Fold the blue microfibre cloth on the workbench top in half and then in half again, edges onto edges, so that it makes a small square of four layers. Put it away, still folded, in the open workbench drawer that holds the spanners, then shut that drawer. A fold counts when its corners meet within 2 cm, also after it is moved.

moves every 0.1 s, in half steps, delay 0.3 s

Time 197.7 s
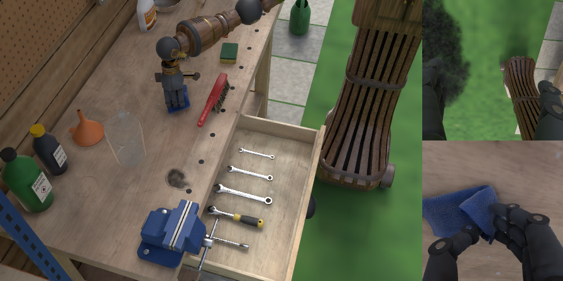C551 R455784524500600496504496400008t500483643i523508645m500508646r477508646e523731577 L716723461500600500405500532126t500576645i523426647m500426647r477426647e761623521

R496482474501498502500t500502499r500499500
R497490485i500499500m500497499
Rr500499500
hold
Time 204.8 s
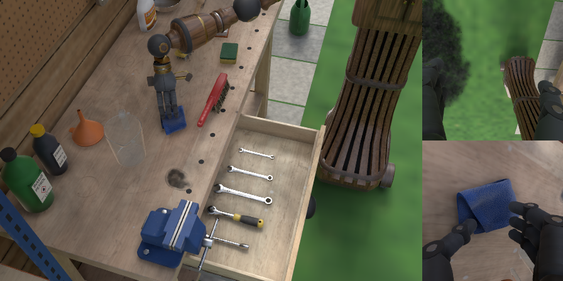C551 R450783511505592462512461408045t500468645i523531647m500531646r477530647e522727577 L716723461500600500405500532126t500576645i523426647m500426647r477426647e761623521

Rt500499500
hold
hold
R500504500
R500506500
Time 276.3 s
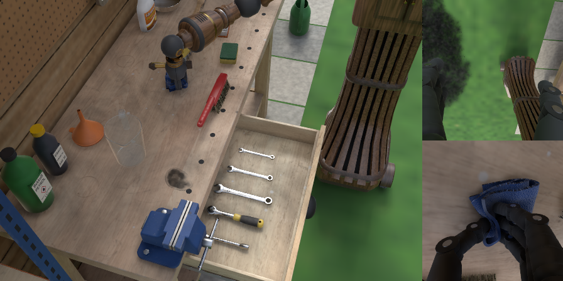C551 R457789552498596527494473596006t500489645i523510647m500513647r477507648e523734592 L716723461500600500405500532126t500576645i523426647m500426647r477426647e761623521

Ri500502500r500502500
hold
hold
Rr500502500
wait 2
Rr500502500
hold
R500502503r500502500
R499494506497500500500r500503501
R499486508494500499500
R498478511492500499500
R498472511490500500500
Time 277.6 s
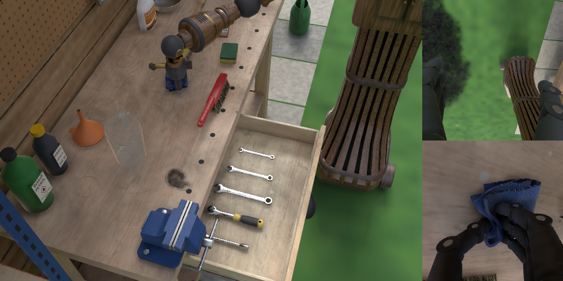C551 R457789552498596527494473596006t500490645i523512646m500513647r477510646e523734592 L716723461500600500405500532126t500576645i523426647m500426647r477426647e761623521

R498472511490500500500
R500472510490500497500
R500474510492502499500
R500480507493500500500
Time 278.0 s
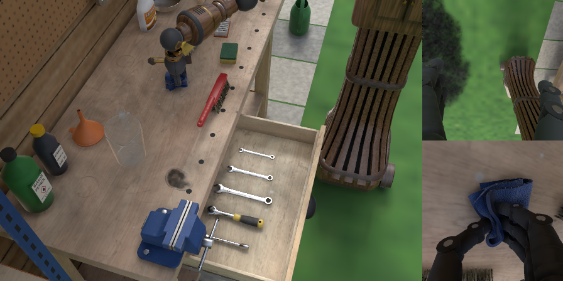C551 R456785554498598522494478597006t500490645i523513647m500513647r477512647e521730599 L716723461500600500405500532126t500576645i523426647m500426647r477426647e761623521

R501490504
R500496500499500498500
hold
hold
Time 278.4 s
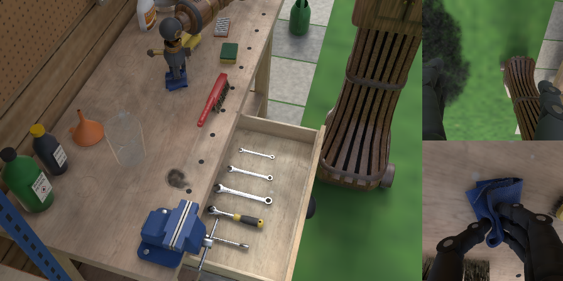C551 R456780556498599516493484599006t500490645i523513647m500513647r477512647e519724606 L716723461500600500405500532126t500576645i523426647m500426647r477426647e761623521

hold
R500484500496500501500
R499468498493500500500
R499454496490500500500
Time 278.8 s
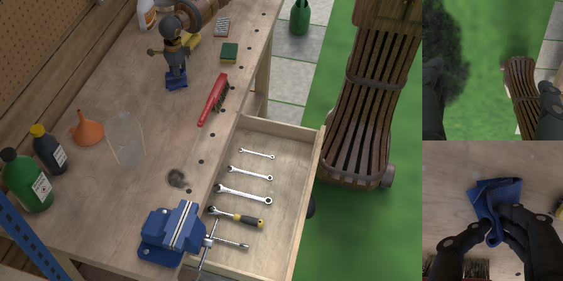C551 R456779555499599515493485599006t500490645i523513647m500513647r477512647e519724606 L716723461500600500405500532126t500576645i523426647m500426647r477426647e761623521

R500450493489500498500
R499448491487500499500
R498452487486500498500
R499452481486500498500
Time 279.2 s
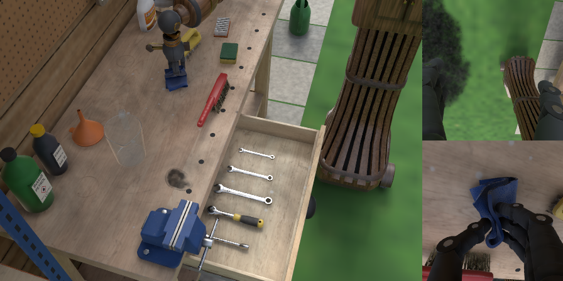C551 R456774555499599511493489599006t500490645i523513647m500513647r477513647e517719609 L716723461500600500405500532126t500576645i523426647m500426647r477426647e761623521

R501454477487500499500
R502462479490500500500
R501470484492500499500
R500484490
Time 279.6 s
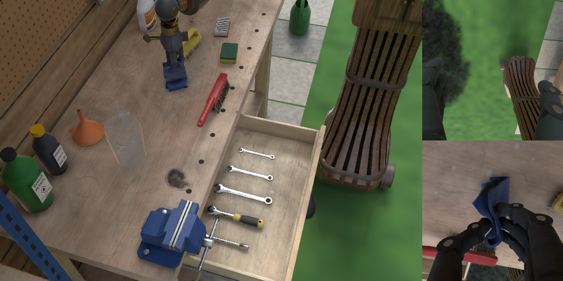C551 R456763551500600501493499600006t500490645i523513647m500513647r477513647e515711612 L716723461500600500405500532126t500576645i523426647m500426647r477426647e761623521

R499494498
hold
hold
hold
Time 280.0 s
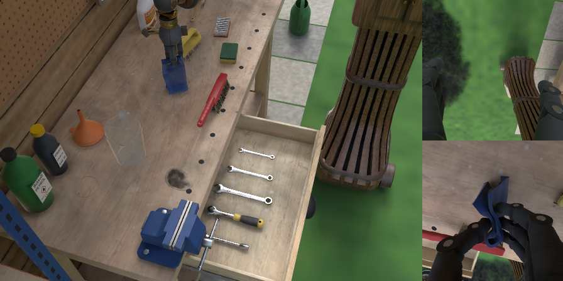C551 R456756548500600495493505600006t500490645i523513647m500513647r477513647e515708612 L716723461500600500405500532126t500576645i523426647m500426647r477426647e761623521

hold
hold
R500500500
hold
